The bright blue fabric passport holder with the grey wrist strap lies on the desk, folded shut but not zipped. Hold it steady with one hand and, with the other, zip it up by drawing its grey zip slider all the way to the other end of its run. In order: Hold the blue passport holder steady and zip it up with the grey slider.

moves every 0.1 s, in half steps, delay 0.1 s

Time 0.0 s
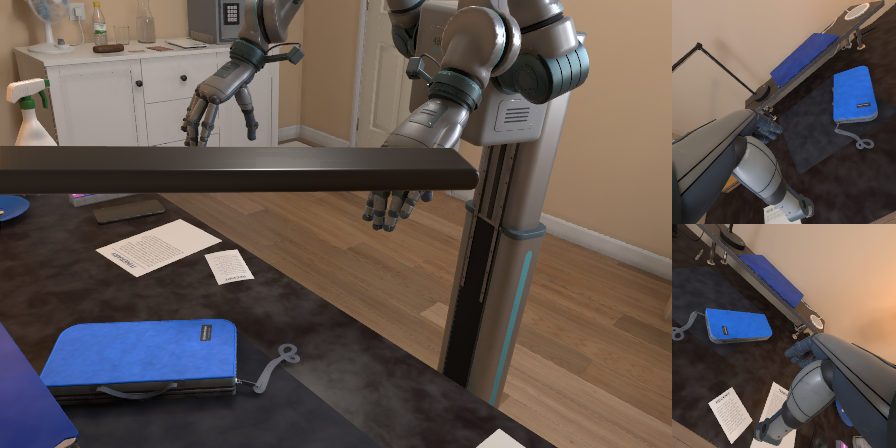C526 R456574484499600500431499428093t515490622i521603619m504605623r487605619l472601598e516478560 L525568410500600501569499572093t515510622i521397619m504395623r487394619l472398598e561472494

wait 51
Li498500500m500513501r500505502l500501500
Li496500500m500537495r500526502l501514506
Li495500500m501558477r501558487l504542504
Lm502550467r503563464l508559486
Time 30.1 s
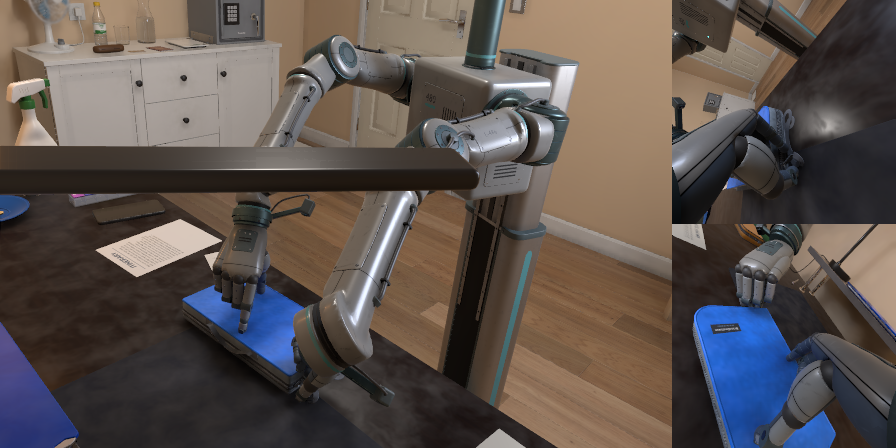C526 R472629436500600500485499401065t515487619i515598620m507536586r492532579l482532570e501548535 L499637401463592512468500405010t515473621i515432623m506464587r491469578l482468569e539563444

Rt501507502i500494502 Li499498500l500500501
Rt501510502 Li499497500
R500516500t501512502i500493502
R500522500t501511501 L496502498
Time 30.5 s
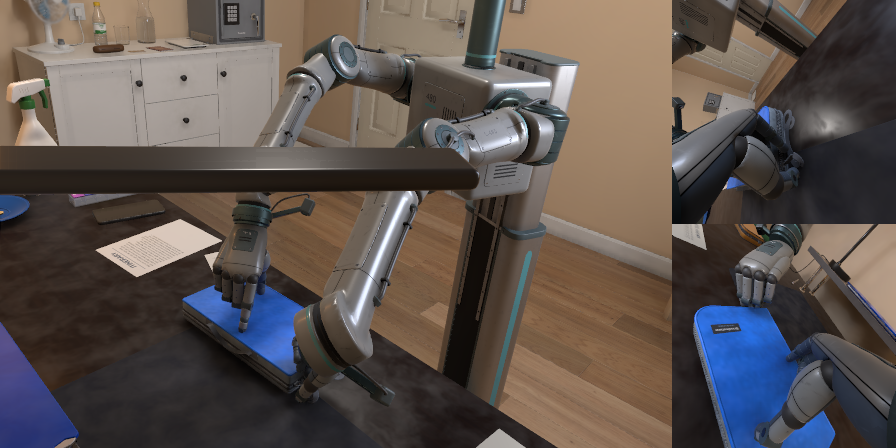C526 R472629437500600500485500401061t515490621i515596621m507536586r492532579l482532570e501548535 L499637401463592512468500405011t515474622i515433623m506464587r491469579l482468570e539563444

R502526500i500494501 Li499496500
Rt500508500
Rt500507500
Li499496501
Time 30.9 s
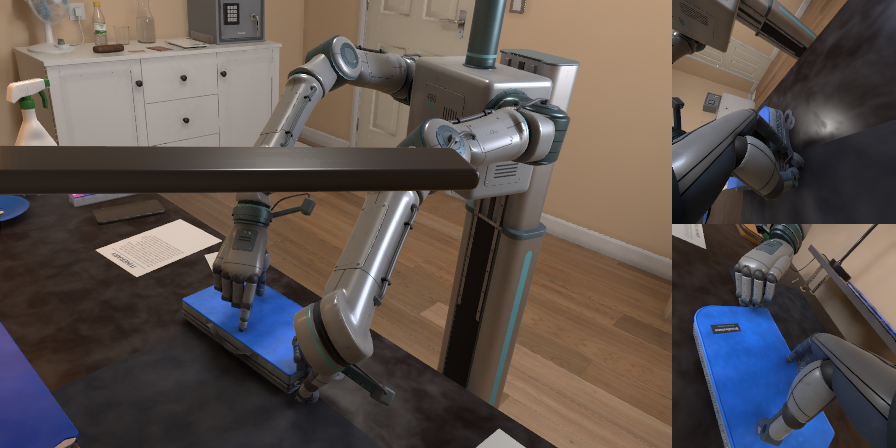C526 R472629437500600501485501401056t515495621i515595621m507536586r492532579l482532570e502548534 L499637401463592512468500405011t515474622i515432622m506464587r491469579l482468570e539563443

Ri501494501
Rt500505500 Lt501496500i500501500
Li500504500
Lt500496501
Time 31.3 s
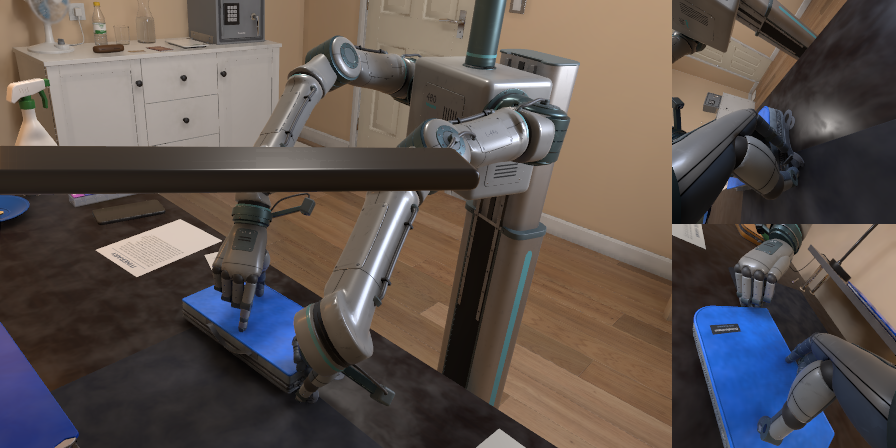C526 R472629436500600501485501401054t515496621i515595621m507536586r492532579l482532570e502548534 L499637401463592512468500405009t515472622i515433623m506464587r491469579l482468570e539563443

Ri501493501 Lt500497501
Ri501492501 Lt500496500i501503499
Ri501490502 Lt500495499i501505499
Ri501489502 Lt500495500i500501500
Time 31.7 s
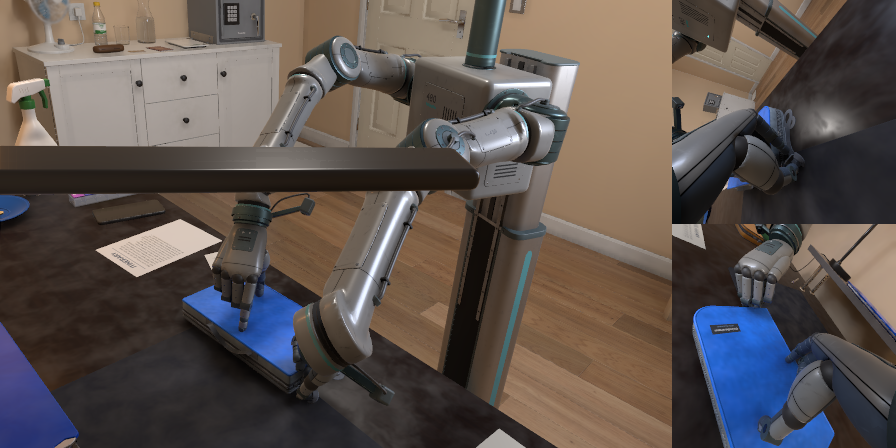C526 R472629436500600501485501401054t515497621i515594621m507536586r492532579l482532570e502548534 L499637402463592512468500405002t515468622i516438622m506464587r491469579l482468570e539563443

Ri501488502 Lt500496500i499497501
Ri501487502 Lt500497500i500497500
Lt500496500i501503500
Lt500496500i500501500
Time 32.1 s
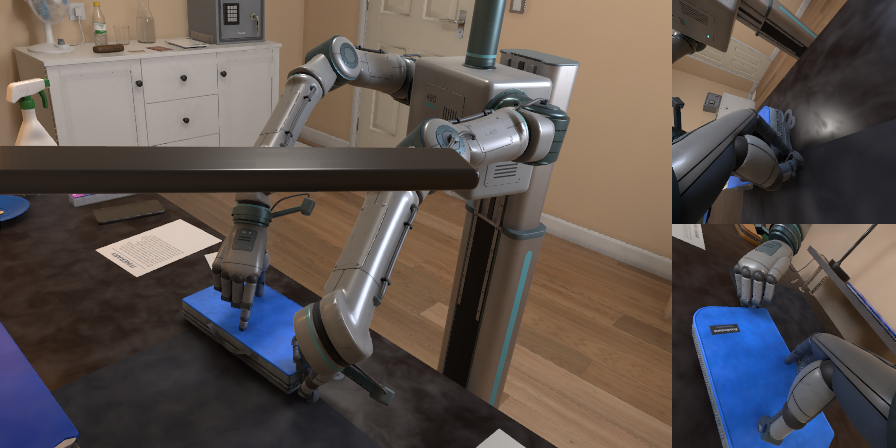C526 R472629436500600500485500401052t514497621i515591622m507536586r492532579l482532570e502548534 L499637402463592512468500405000t515463622i516437622m506464587r491469579l482468570e539563443

Ri501489501 Lt499496500i499498500
Ri501490501 Lt499495500i500503500
Ri501491501
Lt500494499i501505499
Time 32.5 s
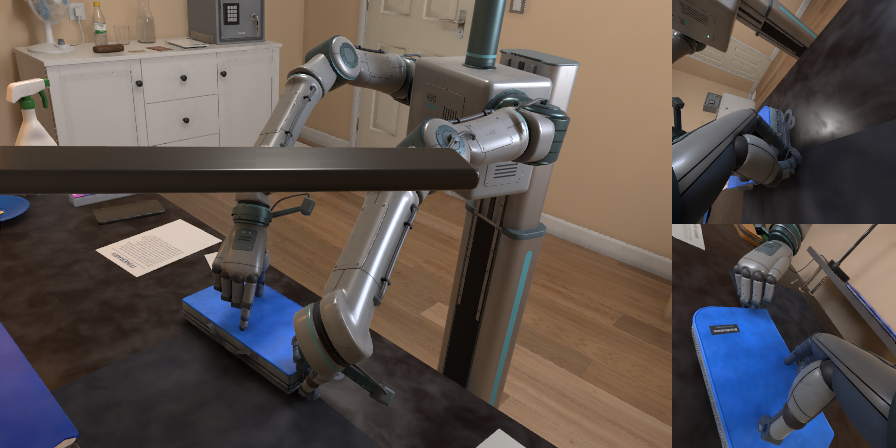C526 R472629436500600500485500401051t514497621i515590622m507536586r492532579l482532570e502548534 L499637402463592512468500405000t515461623i516439622m506463588r491469579l482468570e539563443

Lt500493499i501505499
hold
Lt499498498
Ri501492501 Lt500491496i500503499m500501498r500500499
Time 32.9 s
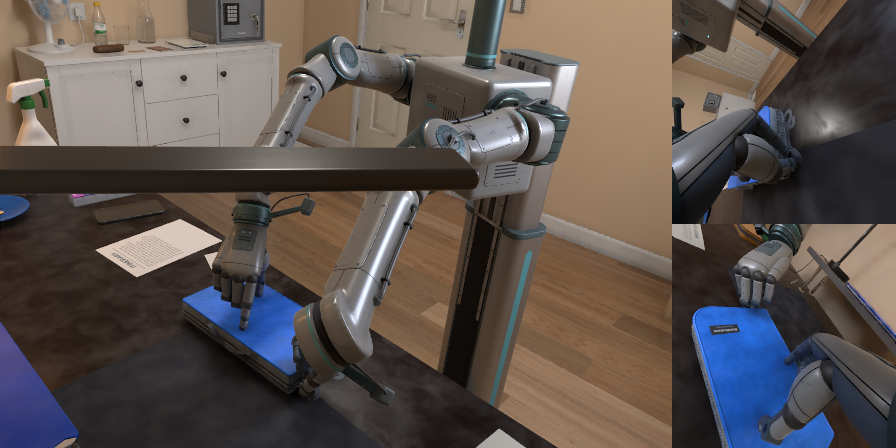C526 R472629436500600500485500401051t514497621i515590622m507536586r492532579l482532570e502548535 L499637402463592512468500405000t516460624i517444621m506463588r491469579l482468570e539563443

Lt500486495i501507498m500502496r500501496l501500497
Lt501483493i502511496m500502496l502501496
Lm500502496r500501496
Lm500502496r500501496l502500496
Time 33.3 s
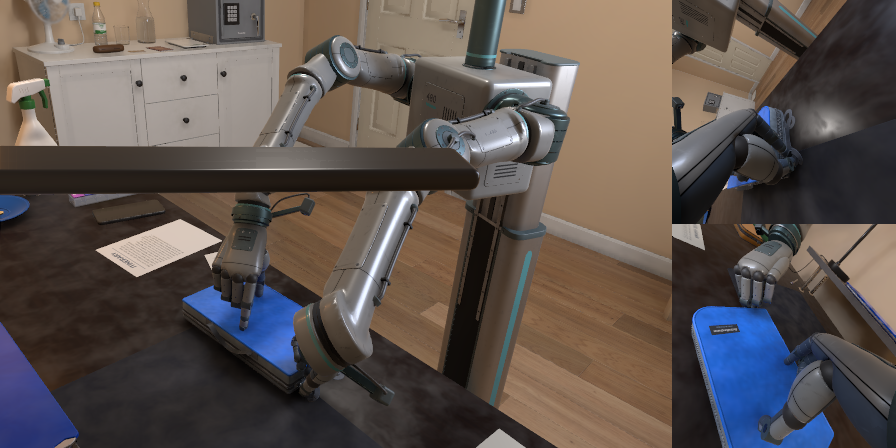C526 R472629436500600500485500401051t514497621i516590622m507536586r492532579l482532570e502548535 L499637401463592512468500405000t516458623i517445621m506463586r491470576l483469567e539563443

Lm500502496r500501496l501501496
Li501510497m501502496r500501496l501501496
Lm501502496r500501496l501501496
Rt501503501 Lm501502496r500501496l501500497e504492498
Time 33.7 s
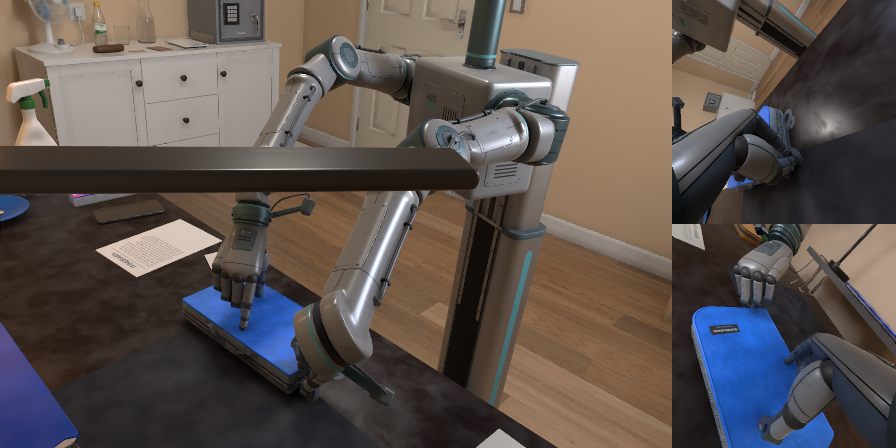C526 R472629436500600500485500401051t514497621i516590622m507536586r492532579l482532570e502548535 L499637401463592512468500405000t516458622i517445621m506464583r492471571l483470562e539563443

Ri501493501 Lt501484494m500502496r500501496l501500497
L504504506m500501496r500501496l500500498
Rt501503500 L513504513
L521502523t501483493i502510496m500501496r500500497l500499499
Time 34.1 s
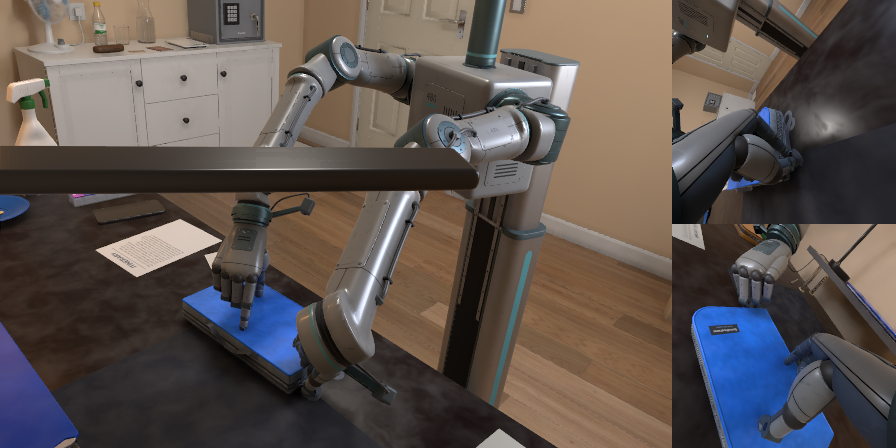C526 R472629436500600500484500401051t515498622i516590622m507536586r492532579l482532570e502548534 L500637403463592512468500405000t516459623i517446620m506464580r492472567l483470558e539561444

Rt501503500i500494500 L528502533
L534502539t501483493m500501496r500499497
L536502540
Ri500493501 L536502540m501501496
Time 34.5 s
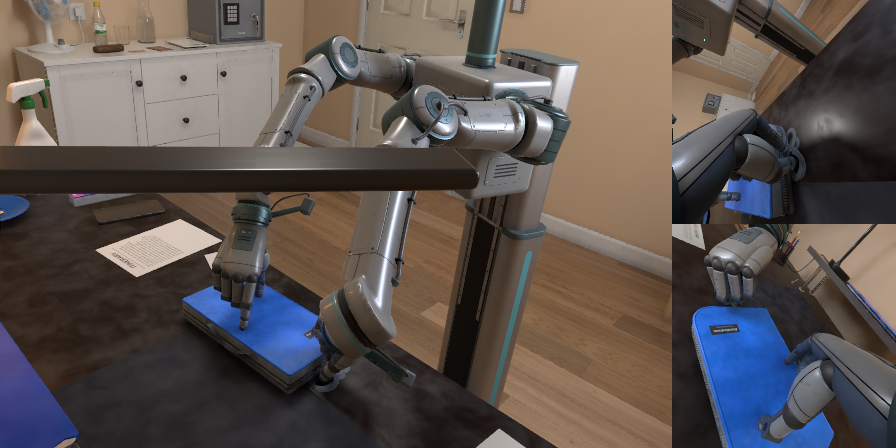C526 R472629436500600500485500401051t515498622i516590621m507536586r492532579l482532570e502548534 L507637410462592512468499405000t516458623i517445621m506465578r492472565l483469557e535553451

Ri500492501 L536502538
Ri500491501 L527500531500492500500m500501496r500500498
L517500523502482500500
Ri500490501 L511500516502476498500
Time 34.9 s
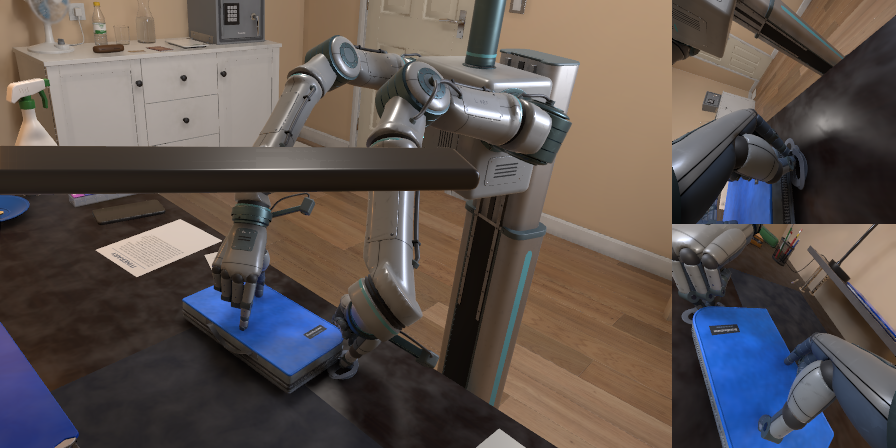C526 R472629436500600500485500401051t514498622i515590622m507536586r492532579l482532570e502548534 L514637418462592510472499404000t516458623i517445621m507465574r492471564l483469557e532546459

Ri501490501 L507500512502472498500m500501497
L505500512500472500500e501482514
L503500512500472500500e501482514
Rt501504500 L503500512502472500500m501501498
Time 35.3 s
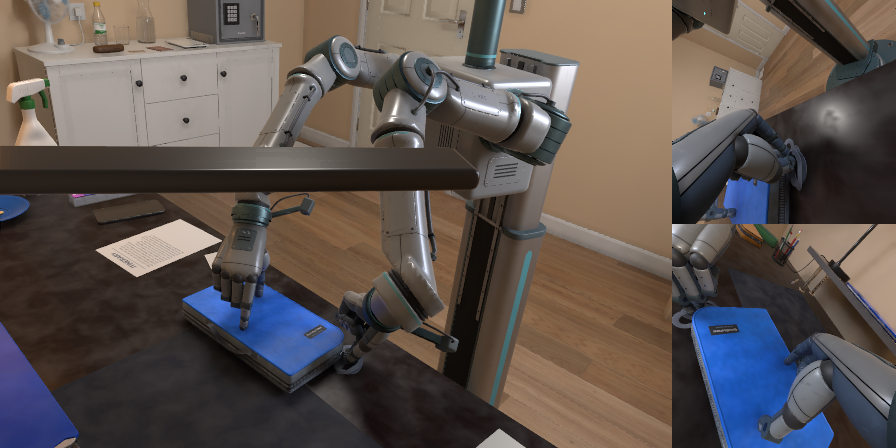C526 R472629436500600500485500401051t515497622i516590622m507536586r492532579l482532570e502548535 L516637421460592502493499400000t516457623i517445621m506466572r492472564l483469557e531543462

L503500512502472500500
L501500512500472500500
Ri500491501 L501500512500472498500
L501498512502472500500
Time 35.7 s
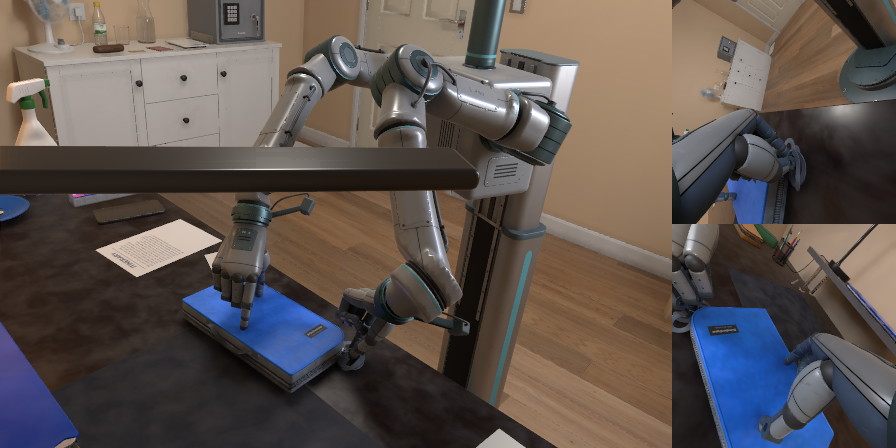C526 R472629436500600500485500401051t514497622i516589622m507536586r492532579l482532570e502548535 L517637424461592494515500401000t516457623i517445621m507466572r492472564l483469557e530541467

L501498512502472500500
Rt502505500 L499500512500472500500e503480520
Ri499491500 L497500514500470500500e509470516
Rt503505500 L497498514500470500500e509470514
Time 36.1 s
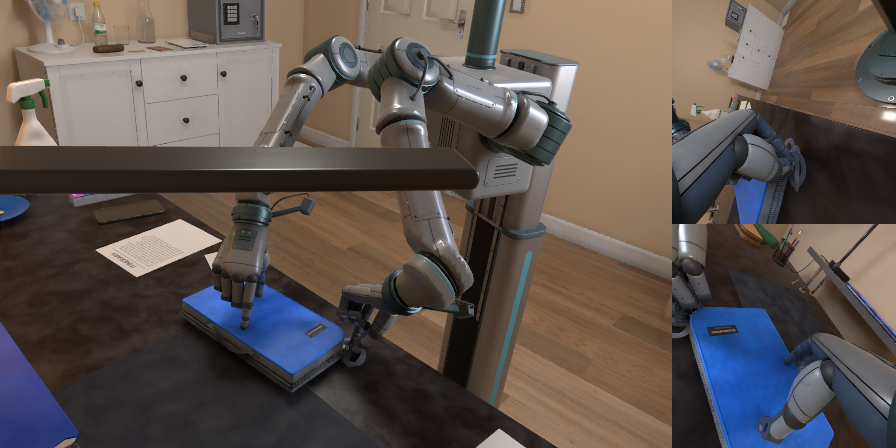C526 R472629436500600500485500401051t514497622i516589622m507536586r492532579l482532570e502548535 L517637427463592485536500407000t516457623i517445621m507466572r492472564l483469557e529539472

L497498512500472500500e509472514
L495500512502472500500e511472514
Rt503504500 L495498512502472500500e511472516
L493498512500472500500e511472518
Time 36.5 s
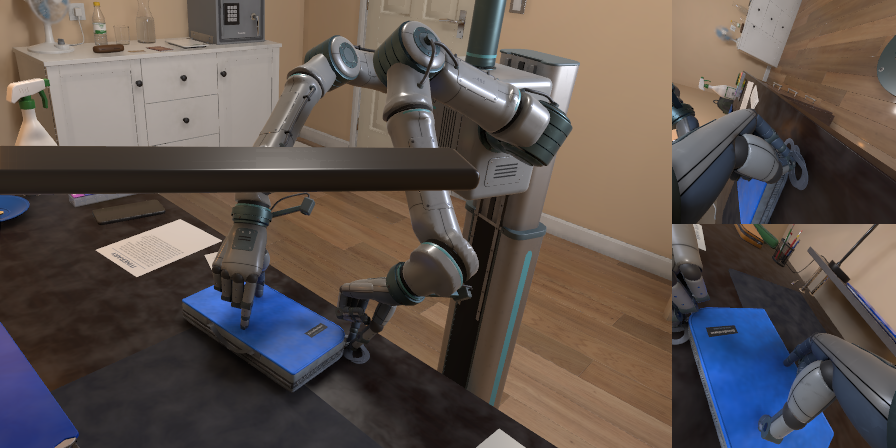C526 R472629436500600500485500401049t514498621i516587622m507536586r492532579l482532570e501548535 L517637429467592478556500417000t516457623i517445621m507466572r492472564l483469557e531533475

Rt504504500 L491500514500472500500e513472515
L491498512500472500500e515472515
L490498510500472500500e515472515
Rt505504501 L490498510502470500500e515472515
